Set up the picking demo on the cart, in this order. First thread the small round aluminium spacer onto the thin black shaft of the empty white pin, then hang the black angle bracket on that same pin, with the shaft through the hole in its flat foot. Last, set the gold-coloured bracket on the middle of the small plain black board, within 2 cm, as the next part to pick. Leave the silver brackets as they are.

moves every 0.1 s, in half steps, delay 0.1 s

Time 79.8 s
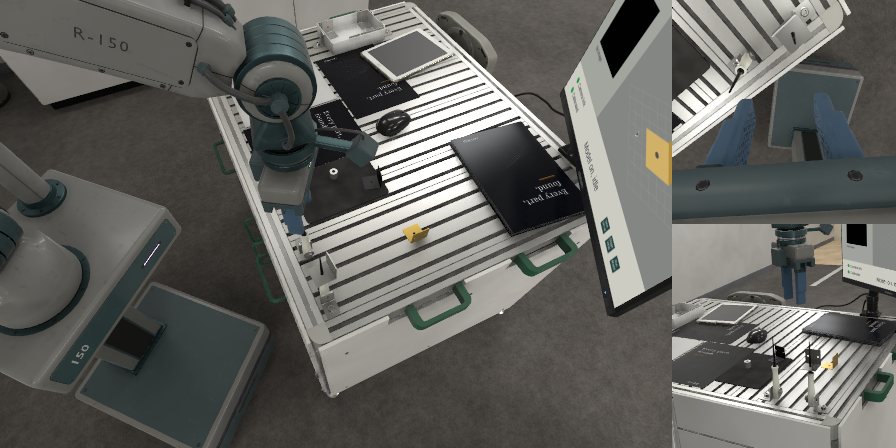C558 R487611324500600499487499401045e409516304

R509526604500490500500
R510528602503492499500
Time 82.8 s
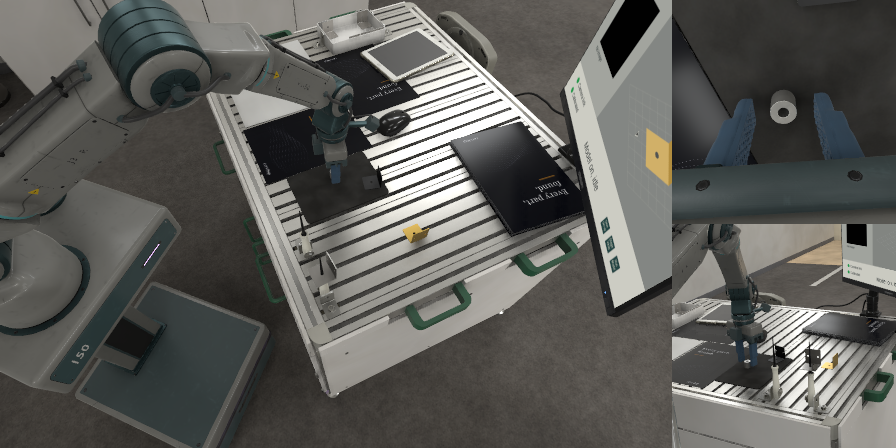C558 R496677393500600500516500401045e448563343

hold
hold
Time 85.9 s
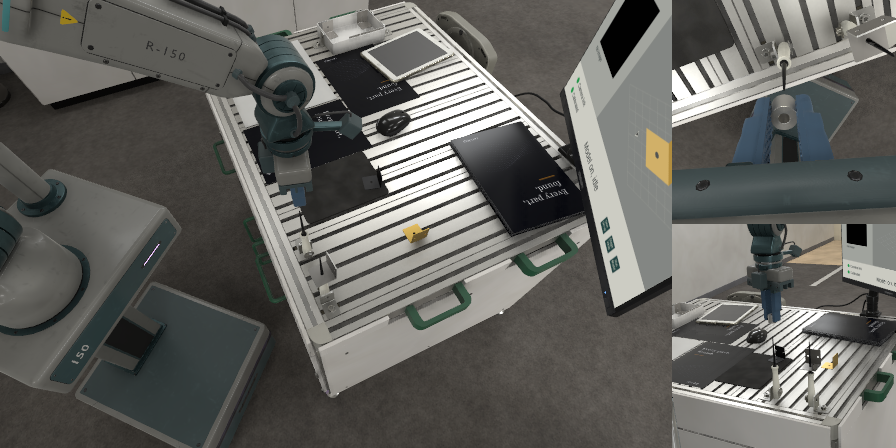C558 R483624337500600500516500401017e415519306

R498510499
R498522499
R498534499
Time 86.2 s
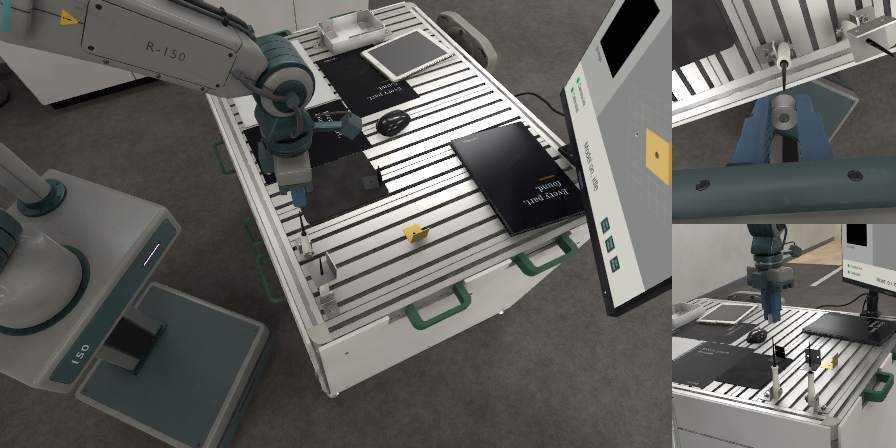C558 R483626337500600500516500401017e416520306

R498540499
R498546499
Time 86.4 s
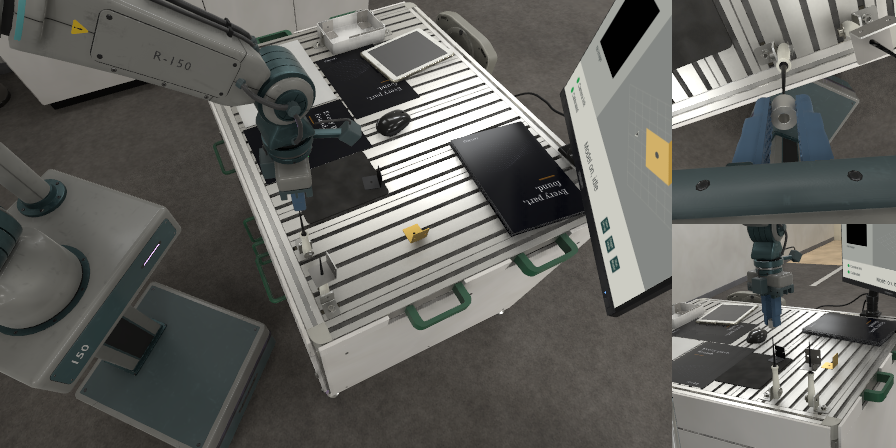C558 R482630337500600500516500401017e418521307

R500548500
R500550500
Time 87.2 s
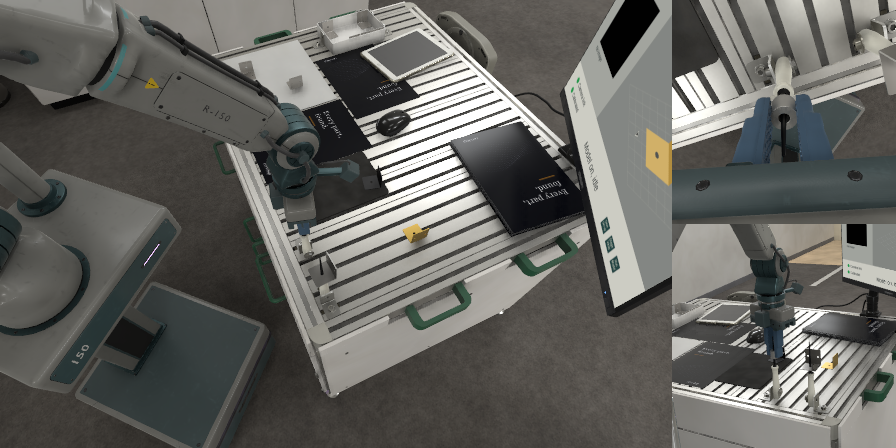C558 R482650337499600500516500401017e429529308

R500518500
R501510498
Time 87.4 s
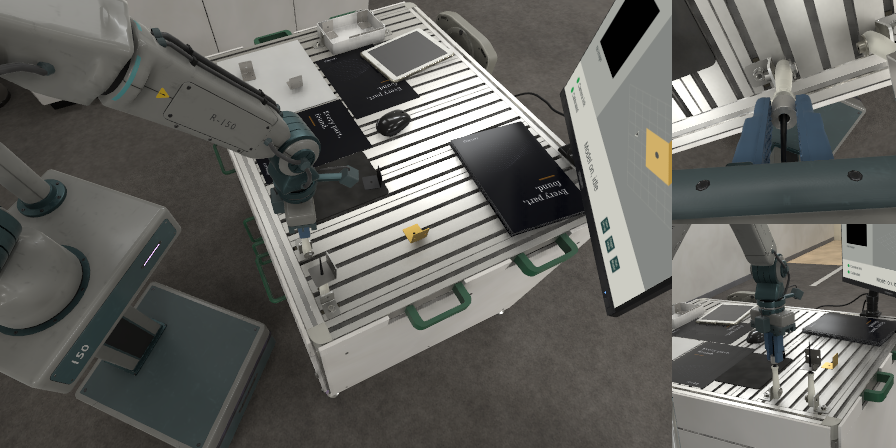C558 R482652337500600500516500401017e430530308

hold
hold
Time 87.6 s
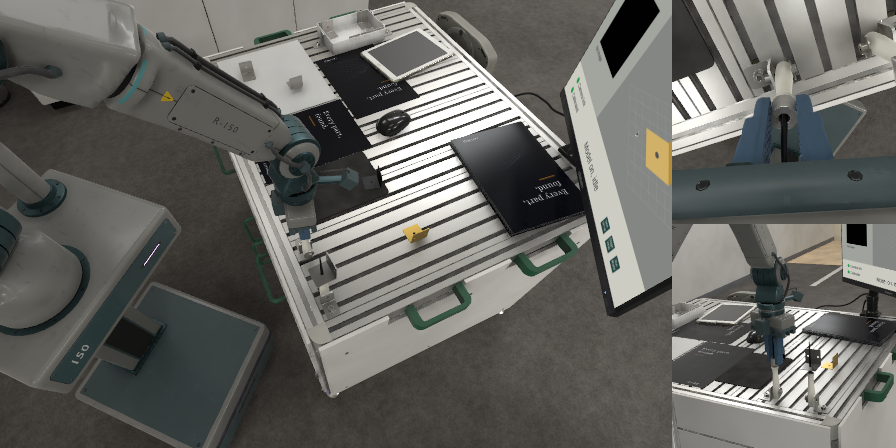C558 R482653337500600500516500401017e431530308

R500500500
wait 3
R500500500500500500528
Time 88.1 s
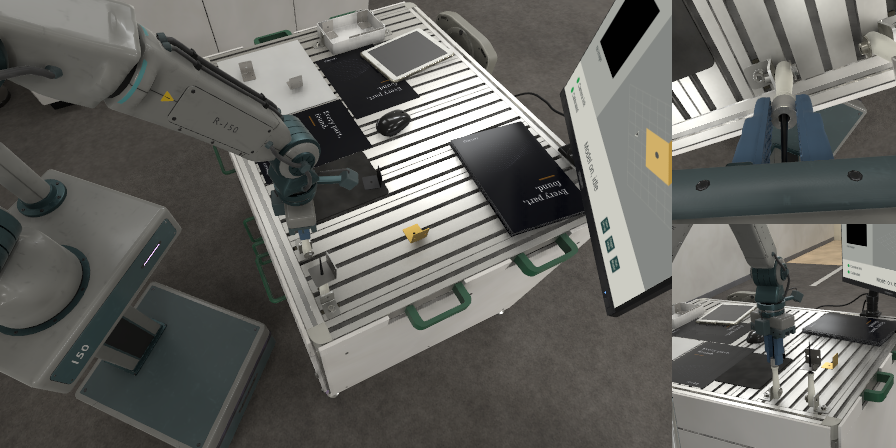C558 R482653337500600500516500401017e431530308

hold
hold
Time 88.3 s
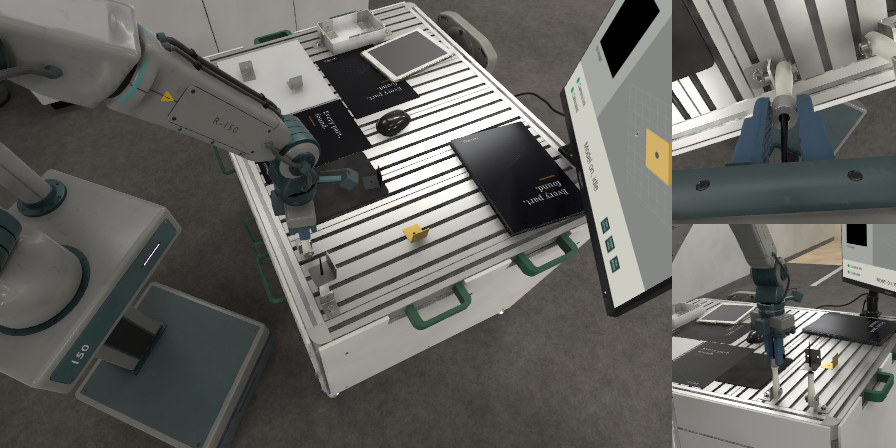C558 R482653337500600500516500401045e431530308

hold
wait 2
R518490502500500500516
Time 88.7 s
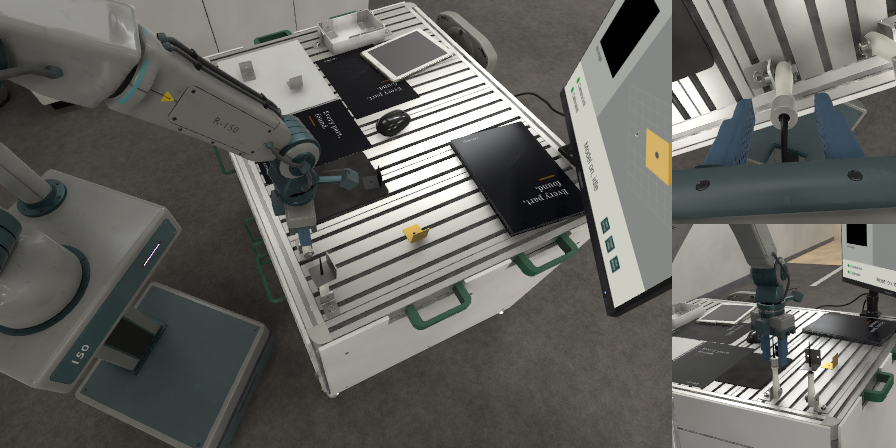C558 R482653337500600500516500401045e431530308

R539482510
R558478524
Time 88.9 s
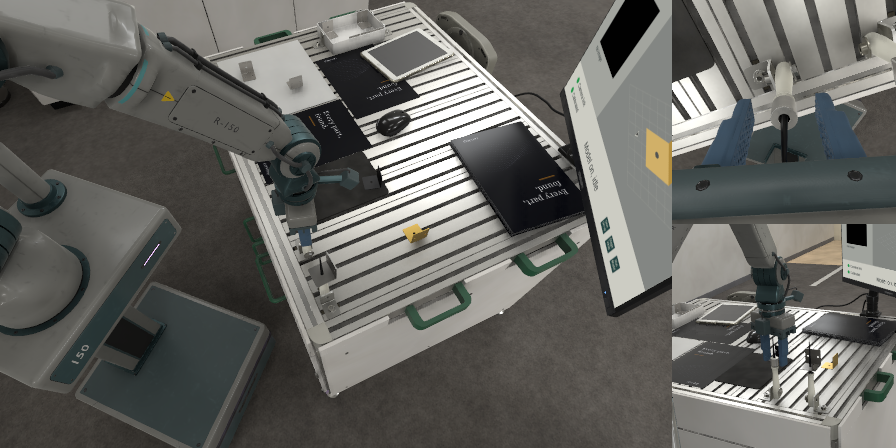C558 R485651338500600500516500401061e432531308

R568482539
R568494561
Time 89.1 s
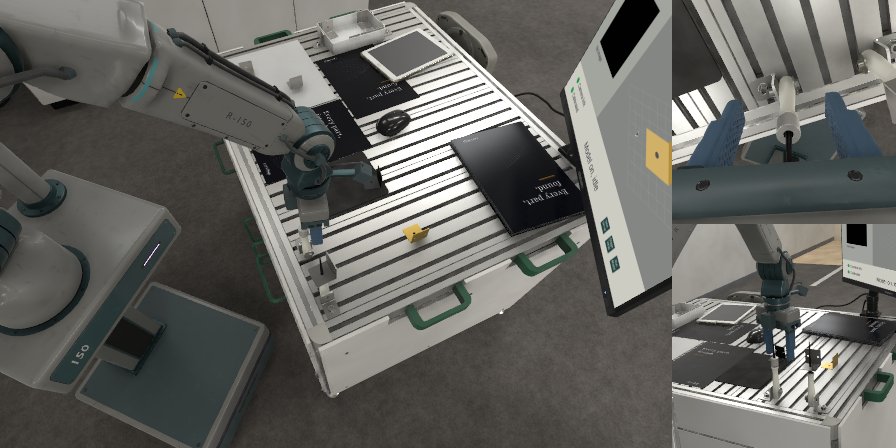C558 R491649341500600500516500401061e435533310

R562508578
R557518587
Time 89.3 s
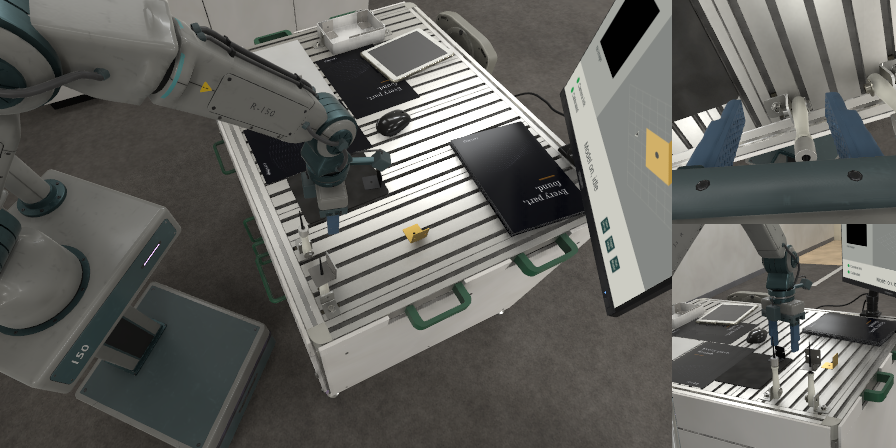C558 R499649347499600500516500401061e440539314

R553522589
R552522588
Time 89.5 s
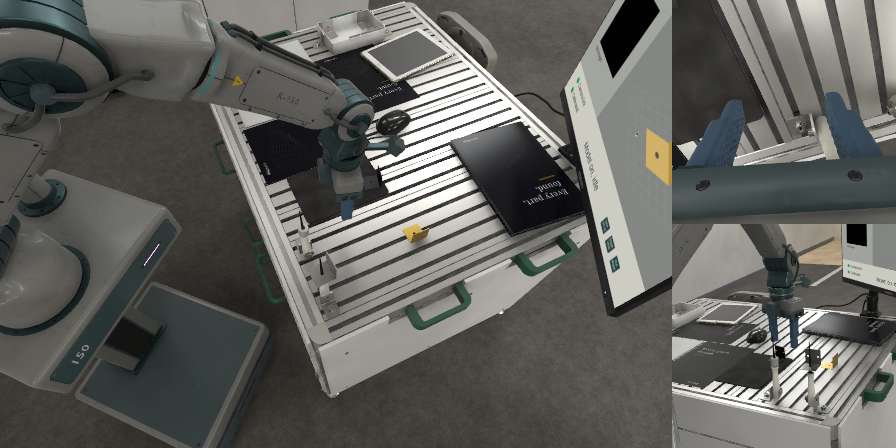C558 R505651357499600500516500401061e444545320

R552522588
R552524588
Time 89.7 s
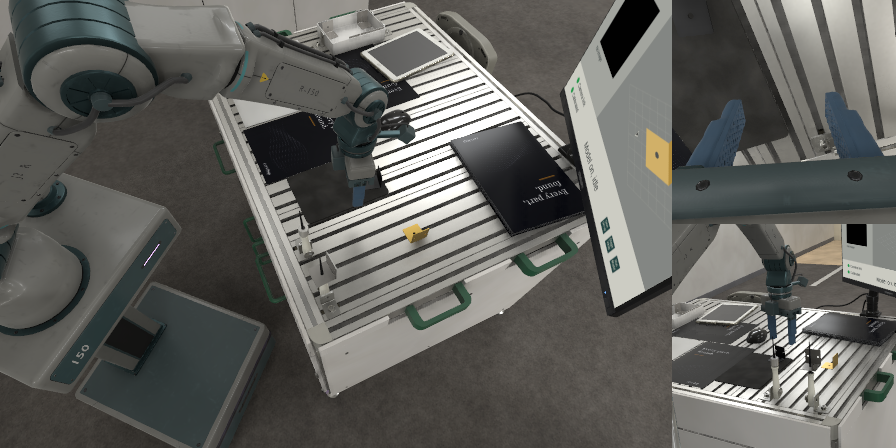C558 R510653366499600500516500401061e448552326

R551528585
R547534576
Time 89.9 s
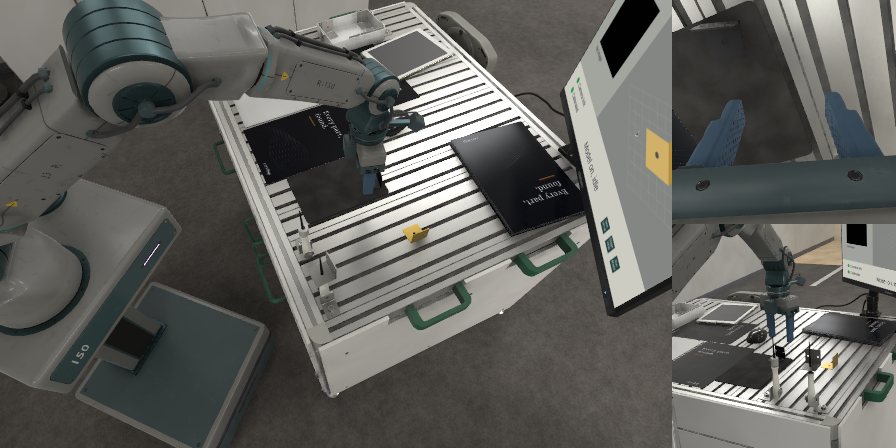C558 R516656375499600500516500401061e452562333

R541540563
R529540544
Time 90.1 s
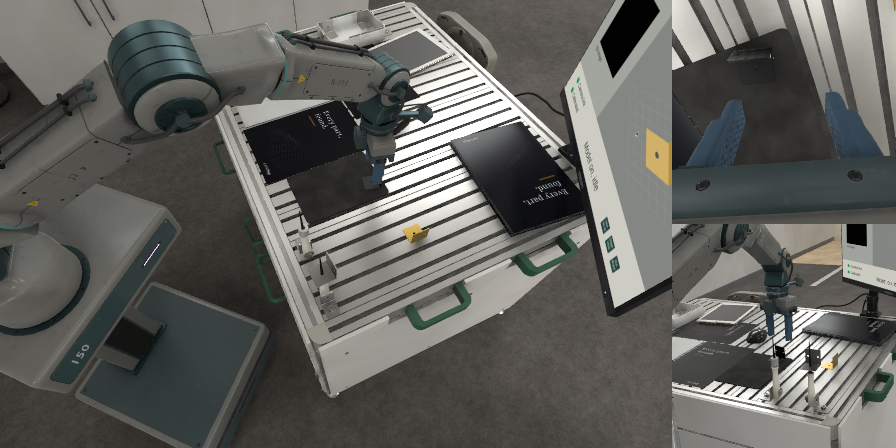C558 R522661384499600500516500401061e454572339

R519534526
R510518511
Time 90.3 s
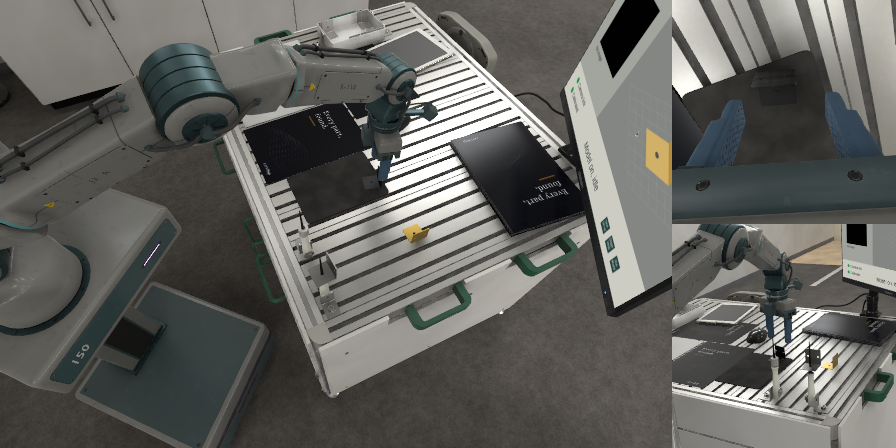C558 R524665388499600500516500401061e455578341

hold
hold
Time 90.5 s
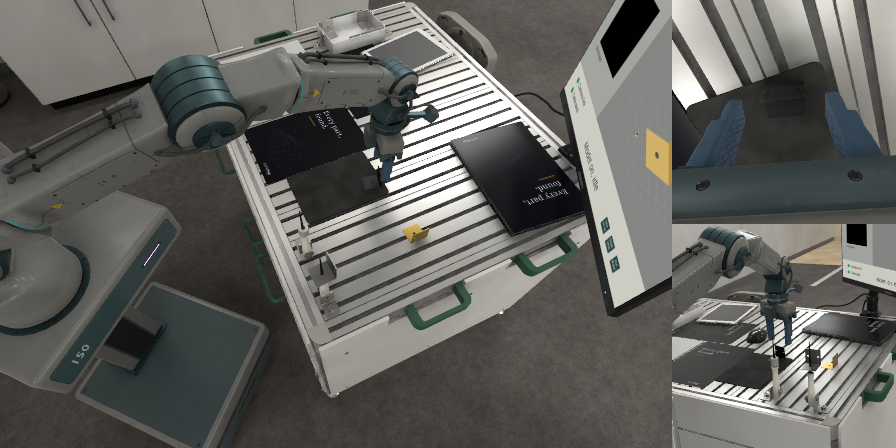C558 R524665388499600500516500401061e455579342

hold
R498514499
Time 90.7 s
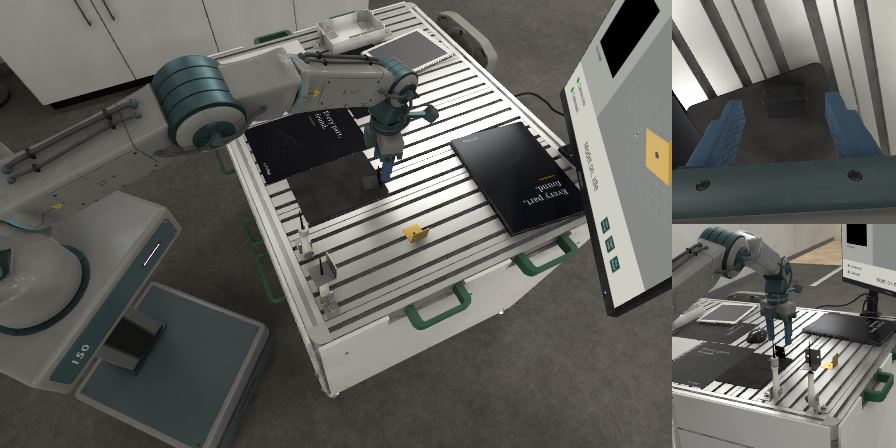C558 R524665388500600500516500401061e455579342

R497530501
R497544501500498500500
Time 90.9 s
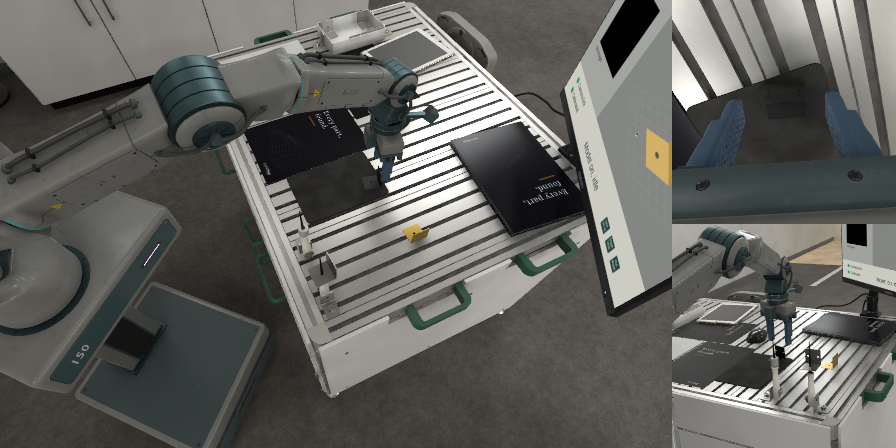C558 R524668388499600500516500401061e455580342

R500544500
R500538500
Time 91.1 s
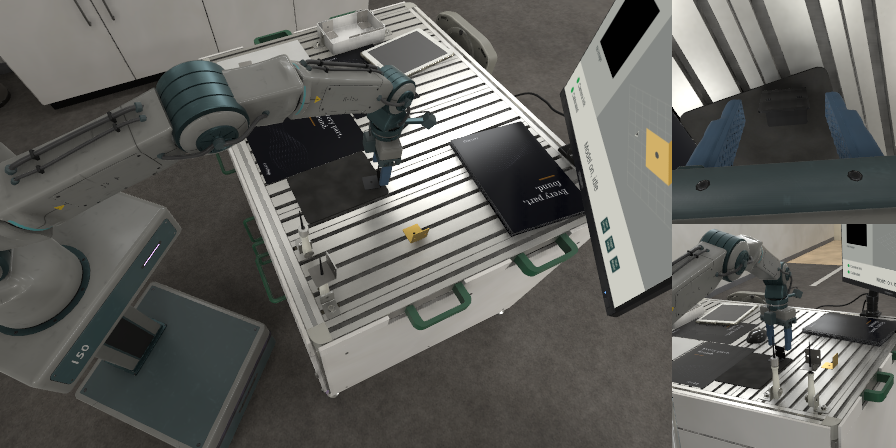C558 R524672388499600500517500401061e456583342

R500528500
R500516500
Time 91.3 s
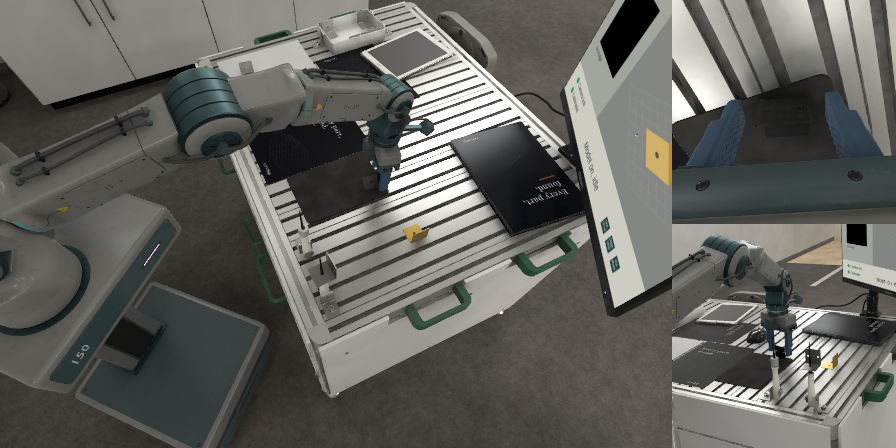C558 R524676388499600500517500401061e456585343

hold
hold
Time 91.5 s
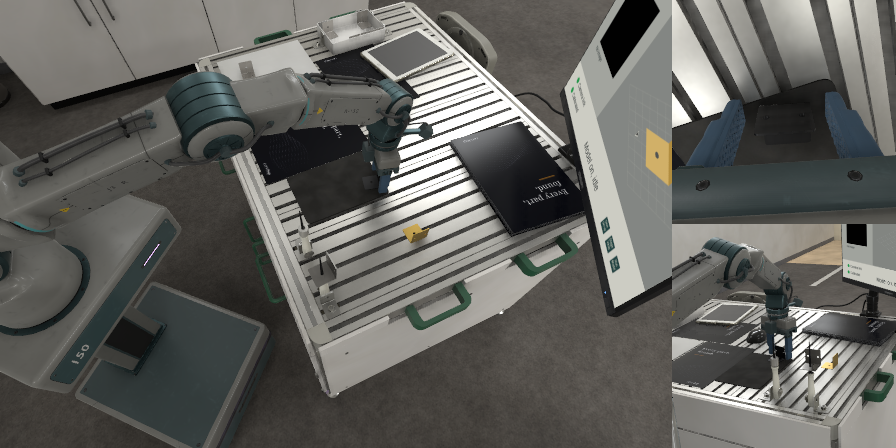C558 R524677388499600500517500401061e456586343

R500498500501500498467
hold
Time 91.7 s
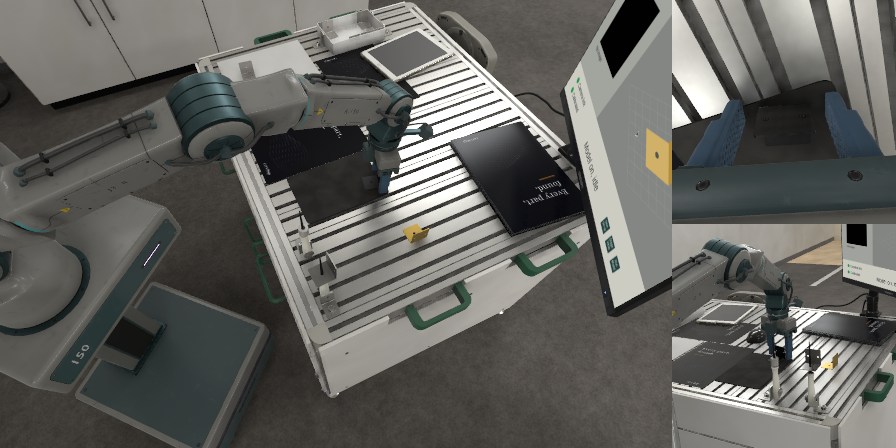C558 R524677388500600500517500401061e456585343

hold
hold
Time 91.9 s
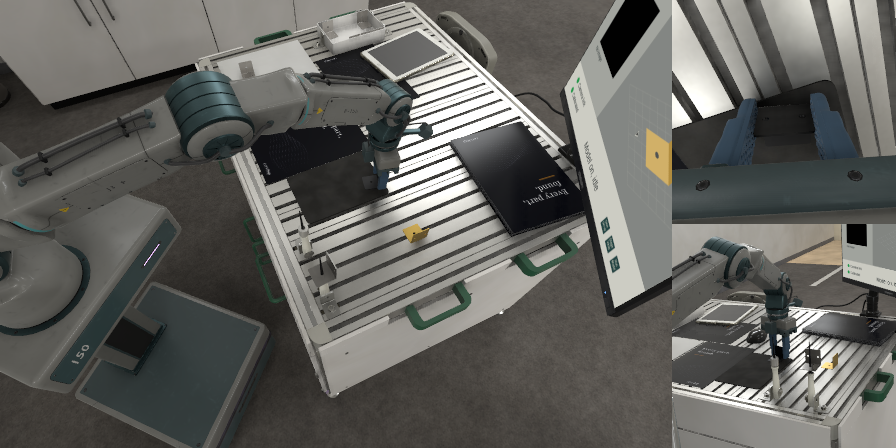C558 R524677388500600500517500401039e456585343

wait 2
R498480496
R495458492
